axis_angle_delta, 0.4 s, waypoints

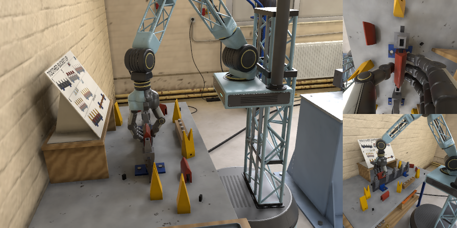R 515 455 166, -1 1 -100, 99 10 -1, 21, tips 0 -23 175, 30 22 178, 0 21 178, -30 21 178. Camera 425 1503 660, -1 -93 -37, -100 2 -4

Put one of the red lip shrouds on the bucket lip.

position: 0.0 0.0 -1.7; gripper: 0.6; thumb: 0.0 2.4 -1.0; index: 0.0 -1.4 -0.4; middle: 0.0 -1.3 -0.4; ring: 0.0 -1.3 -0.4
